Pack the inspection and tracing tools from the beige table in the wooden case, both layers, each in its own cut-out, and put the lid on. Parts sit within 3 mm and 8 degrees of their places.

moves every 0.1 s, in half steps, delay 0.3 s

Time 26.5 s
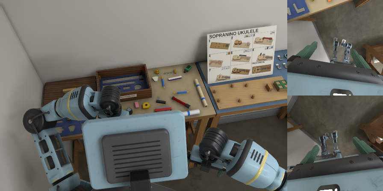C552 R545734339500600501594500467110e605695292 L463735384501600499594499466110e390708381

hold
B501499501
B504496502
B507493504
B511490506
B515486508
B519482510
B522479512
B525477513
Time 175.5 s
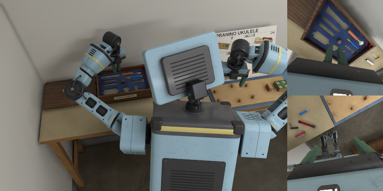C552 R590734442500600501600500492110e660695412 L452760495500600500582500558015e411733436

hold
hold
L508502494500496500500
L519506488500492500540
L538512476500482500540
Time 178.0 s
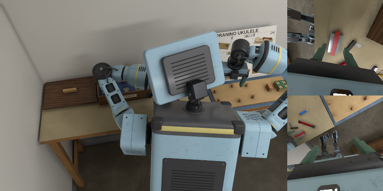C552 R590734442500600501600500492110e660695412 L517791452500600499490501599056e440732462

L500514500
L500528500
L500530500e503510503
L502524499
L502516499
L499510498500498500481
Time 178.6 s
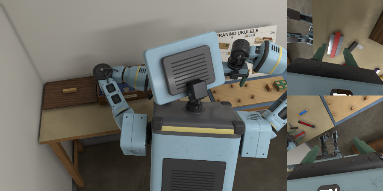C552 R590734442500600501600500492110e660695412 L517796452500600499490501599056e440734462

hold
hold
hold
hold
L498490501500502500495
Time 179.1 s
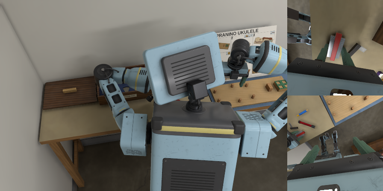C552 R590734442500600501600500492110e660695412 L517798452500600499489501599042e441735463

L496476502
L483456507
L462440514500498500500
L432434524
L404440536e409488427
L389452540500498500500e406500416
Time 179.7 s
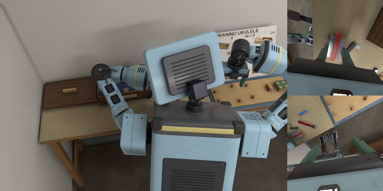C552 R590734442500600501600501492110e660695412 L513789454500600500489500599041e435732459

L385464541e417514415
L382472545499498503500e429520419
L382478545499498503500
L379484546501498502500
L380492544501498502500
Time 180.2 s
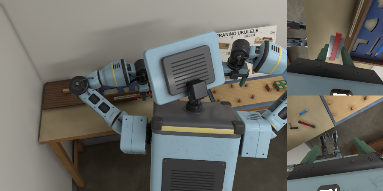C552 R590734442500600501600500492110e660695412 L483777464501600499488501599041e412733437

L379502546501498502500
L385512546501498502500
L409528536
L436542524
L465540515
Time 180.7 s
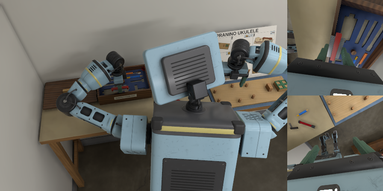C552 R590734442500600501600501492110e660695412 L450776477501600500486500599041e402740420

L486530508
L497520503
L500512500500498500500
hold
hold
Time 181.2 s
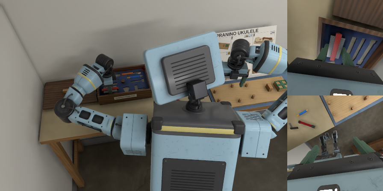C552 R590734442500600501600500492110e660695412 L441785480500600500486500599041e400743416

hold
L501500502
hold
L500500500
hold
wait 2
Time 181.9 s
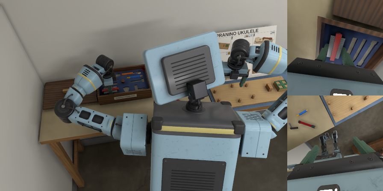C552 R590734442500600501600500492110e660695412 L441785480500600500485500599041e400744416

hold
L500504500
L500508500
L500508500
L500504500
L500504500
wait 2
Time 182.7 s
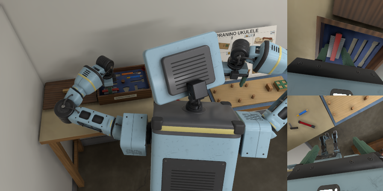C552 R590734442500600501600500492110e660695412 L441787480500600500485500599041e400744416

hold
L502500499500500500510
L500500500500500500504
hold
L500500500
hold
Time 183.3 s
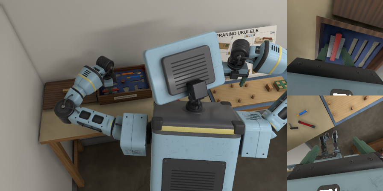C552 R590734442500600501600500492110e660695412 L441787480500600500485500599052e400744416

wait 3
L500490500
L504476500
L522456495500502500500e507482512
L544442490500506500500e512474523
L576444485500512500500
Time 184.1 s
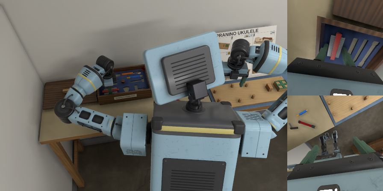C552 R590734442500600501600500492110e660695412 L441785480500600500485500599045e400744416

L606456479500516500500
L621470478500518500500
L624484476500520500483e548466573
L627496477500520500500e556466576
L627504477499518498500e565472579
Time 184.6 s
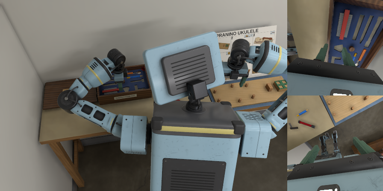C552 R590734442500600501600500492110e660695412 L464772476500600500496500600045e406736429

L627516477499518498500e576474579
L623528477499518498500e581480575
L611548480499518498500
L593564483499514498500
L559566491499508498500
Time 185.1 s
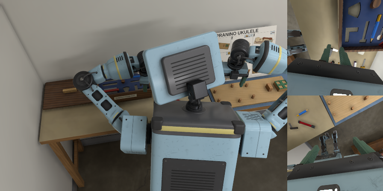C552 R590734442500600501600500492110e660695412 L499774470499600500515500599028e425728450

L529560497
L511542500501502497500
L503526501
L500512500
hold
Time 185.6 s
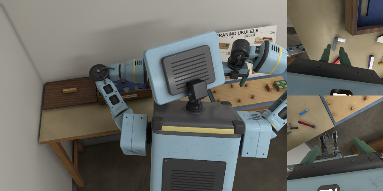C552 R590734442500600501600500492110e660695412 L514790467500600500522500598028e437734460

L500500500
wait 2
L500514500
L500528500
L500530500e501510502
L500526500e501504502
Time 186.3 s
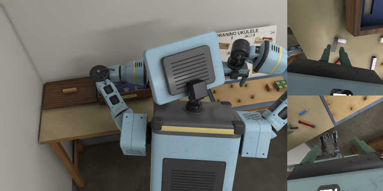C552 R590734442500600501600500492110e660695412 L514792467501600500522500597028e436735460

L500516500
L500510500500500500481
hold
hold
hold
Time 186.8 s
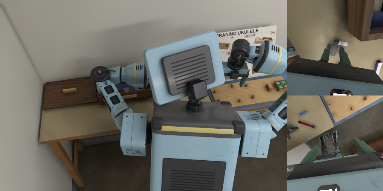C552 R590734442500600501600500492110e660695412 L514798467500600500522500597028e437737461

L500498500
L500490500500498500496
L498478501
L496456502
L493434503500498500500
L478416509500492500500
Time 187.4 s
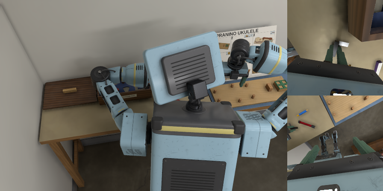C552 R590734442500600501600500492110e660695412 L514797467501600500522500598013e436736460

L460412519498488501500
L439432530498480501500e459474463
L424462541501472502500e450490458
L412492548501468502500e445510456
L411518546500468500500e447522457
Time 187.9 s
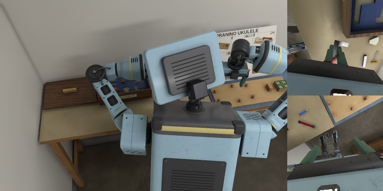C552 R590734442500600501600500492110e660695412 L507777470501600500514500599013e430728454

L430534536500474500500
L454540526501484502500
L478536514501492502500
L492526506
L498518501
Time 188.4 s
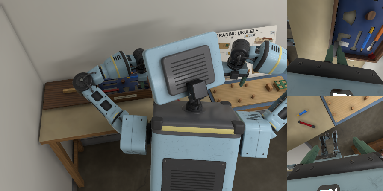C552 R590734442500600501600500492110e660695412 L485779481500600499487501599013e418733444

L500512500
hold
hold
hold
hold
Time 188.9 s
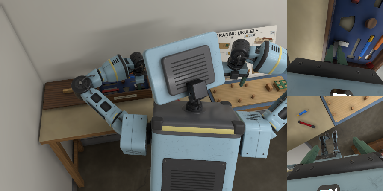C552 R590734442500600501600500492110e660695412 L483785482500600500485500599013e417736444

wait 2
L502502499
L503506501
L503508501
L500508500
L499506498
L500506500
hold
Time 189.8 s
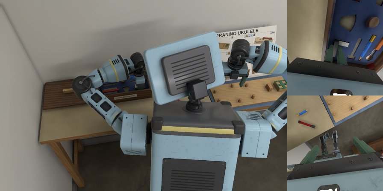C552 R590734442500600501600500492110e660695412 L484786482500600500485500599013e417736444

L500502500
hold
L500500500500500500510
L500500500500500500504
hold
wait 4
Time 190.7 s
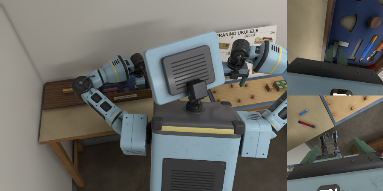C552 R590734442500600501600500492110e660695412 L484787482500600500485500599013e417736444

hold
L500492500
L501480502
L510464513
L524454527
L545458551
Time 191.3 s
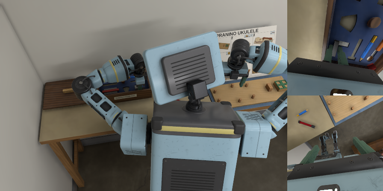C552 R590734442500600501600500492110e660695412 L484786482500600500485500599017e417736444

L561472572500500500535e569478556
L572492585e584480560
L573510587
L561534574
L547552556
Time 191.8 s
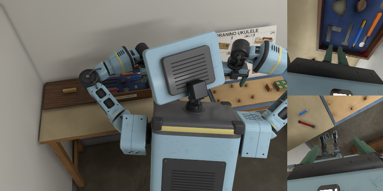C552 R590734442500600501600500492110e660695412 L495777496500600499485501599030e433730457

L528556536
L511548517502498499500
L502534506
L501522502
L500512500
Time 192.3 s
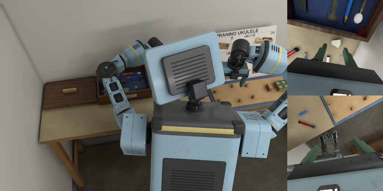C552 R590734442500600501600500492110e660695412 L508787511499600499485501599052e446735465

hold
hold
hold
hold
L500514500
L498528501
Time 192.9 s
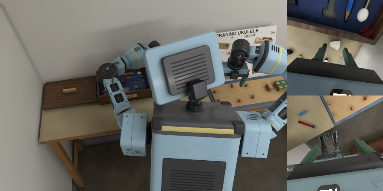C552 R590734442500600501600500492110e660695412 L508792511500600500485500599052e446737465

L498532501
L500524500
L502516499
L500510500500500500480
hold
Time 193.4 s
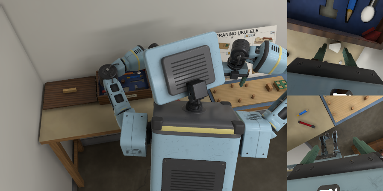C552 R590734442500600501600500492110e660695412 L508797511500600500485500599052e446740466

hold
L500500500
L500498500
L500490500
L500478500
L497456497
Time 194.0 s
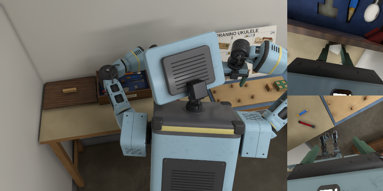C552 R590734442500600501600500492110e660695412 L508799511500600500485500599037e446740466

L493432494e494464492
L479412487e482454484
L464408476e471456477
L441428462
L423458450
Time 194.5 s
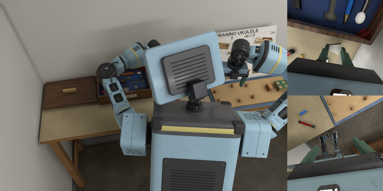C552 R590734442500600501600500492110e660695412 L506784510500600500485500599037e444733464

L409496443
L403520439
L403534439
L406538442
L421534451e438524430
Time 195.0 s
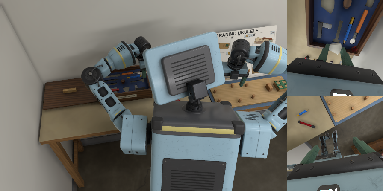C552 R590734442500600501600501492110e660695412 L484775496500600500484500599037e424732450

L441526462e457514444
L462518477
L478514488
L489510494
L497508497
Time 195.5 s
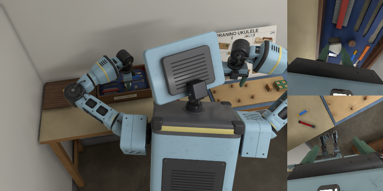C552 R590734442500600501600500492110e660695412 L465783484500600500485500599037e408738433

hold
hold
L500500500
hold
hold
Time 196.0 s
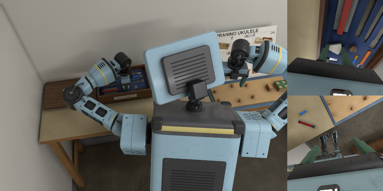C552 R590734442500600501600500492110e660695412 L464785483500600500484500599037e408739431

hold
L500502500
L500504500
L500506500
L500508500
L500508500
L500506500
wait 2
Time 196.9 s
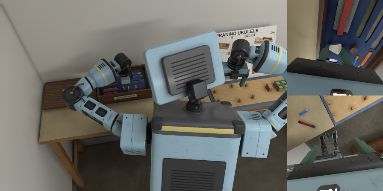C552 R590734442500600501600500492110e660695412 L464787483500600500484500599037e407739431

hold
L500502500500500500510
L500502500500500500504
hold
hold
hold
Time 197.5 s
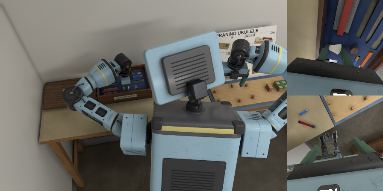C552 R590734442500600501600500492110e660695412 L464787483500600500484500599047e407740431

hold
L500490500
L505478502500504500500
L522468512500514500500
L542462524500524500500
L563466537500536500500
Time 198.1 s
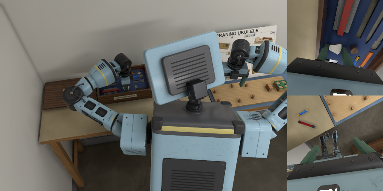C552 R590734442500600501600500492110e660695412 L464786483500600500485500599041e408739432

L580474547500548500500e558472567
L588484550500554500500
L591488551502554499485
L591492551502554499500
L591496553500554500500
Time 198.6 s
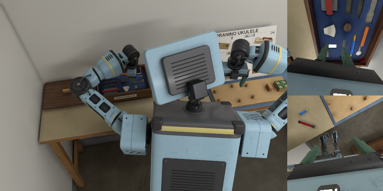C552 R590734442500600501600500492110e660695412 L480778492500600500518500598041e421733448

L591500553500554500500
L591502551502554499500
L591506551502554499500e596498542
L590508554502554499500e596496533
L590514554502554499500
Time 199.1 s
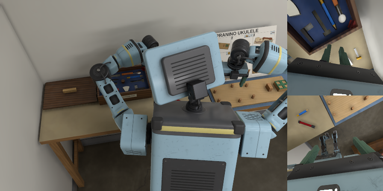C552 R590734442500600501600500492110e660695412 L505776507500600500565500576026e445732464

L589520552500552500500
L583532548500548500500
L572540543502544499500
L549544529503530501500
L527542517503516501500
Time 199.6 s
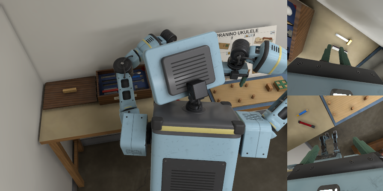C552 R590734442500600501600500492110e660695412 L530780521500600499594501535026e474734472

L510534509502508499500
L504522505
L499512503
hold
hold
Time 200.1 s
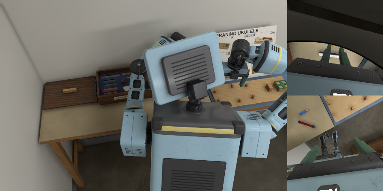C552 R590734442500600501600500492110e660695412 L539791527500600500599500515026e485739472

hold
hold
L500514500
L500528500
L499530498
L499524498
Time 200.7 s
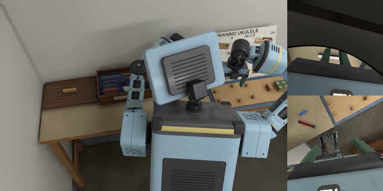C552 R590734442500600501600500492110e660695412 L539792527500600500599500515026e485740473

L500516500
L501510502500500500482
hold
hold
hold
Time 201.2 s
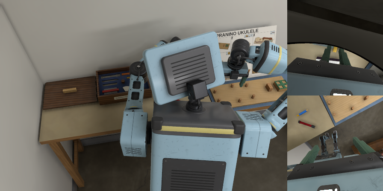C552 R590734442500600501600500492110e660695412 L539798527500600500599500515026e484743473

L500498500
L499490498
L497478497
L489456494
L476438488
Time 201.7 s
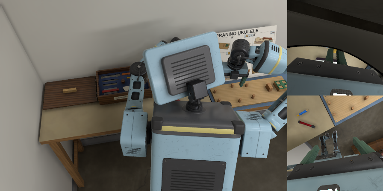C552 R590734442500600501600500492110e660695412 L539798527500600500599500515011e484743473

L450430473
L423432461
L406444452
L398460447
L394472444e385482463
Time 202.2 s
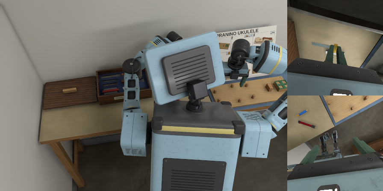C552 R590734442499600501600501492110e660695412 L529782521500600501599500515011e470735472

L393480445e388492456
L393494447e392504450
L399510451
L424530463
L453544476
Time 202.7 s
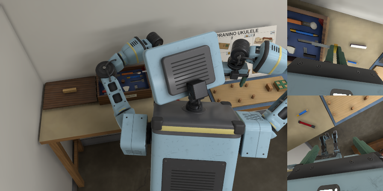C552 R590734442500600501600501492110e660695412 L500775507500600501599500515011e439732461

L478540488
L492528497500500500500
L497518499
L500510500
L500504500
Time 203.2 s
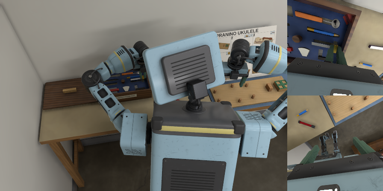C552 R590734442500600501600500492110e660694412 L488783501500600500599500515011e427737454

hold
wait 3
L501500502
L501502502
L501506502
L500508500
